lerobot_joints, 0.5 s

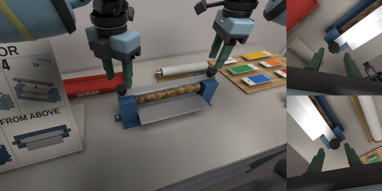R joints 135 57 -81 97 -79 110 -27, 501 -344 177, 1 0 -100, 94 -35 1, 50. L joints 138 3 -86 75 -73 99 24, 497 -43 172, -1 0 -100, -77 -64 0, 50. Torso joints 366. Base. Head -16 45. Camera 206 -23 390, 68 -20 -70, -28 -96 0
{"right_j1.pos": 134.5, "right_j2.pos": 57.1, "right_j3.pos": -80.6, "right_j4.pos": 97.0, "right_j5.pos": -79.2, "right_j6.pos": 110.1, "right_j7.pos": -27.0, "right_grip.pos": 46, "left_j1.pos": 138.2, "left_j2.pos": 3.0, "left_j3.pos": -86.2, "left_j4.pos": 75.2, "left_j5.pos": -73.1, "left_j6.pos": 99.2, "left_j7.pos": 24.1, "left_grip.pos": 46, "t1.pos": 366.2, "forward.pos": 0.0, "left.pos": 0.0, "turn_left.pos": 0.0, "pan.pos": -16.5, "tilt.pos": 44.8}

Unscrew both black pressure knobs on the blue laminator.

{"right_j1.pos": 134.5, "right_j2.pos": 57.7, "right_j3.pos": -82.3, "right_j4.pos": 97.8, "right_j5.pos": -79.3, "right_j6.pos": 108.4, "right_j7.pos": -27.1, "right_grip.pos": 46, "left_j1.pos": 137.3, "left_j2.pos": 3.1, "left_j3.pos": -86.8, "left_j4.pos": 75.7, "left_j5.pos": -73.7, "left_j6.pos": 98.4, "left_j7.pos": 24.2, "left_grip.pos": 46, "t1.pos": 367.7, "forward.pos": 0.0, "left.pos": -0.1, "turn_left.pos": 0.0, "pan.pos": -16.4, "tilt.pos": 44.7}
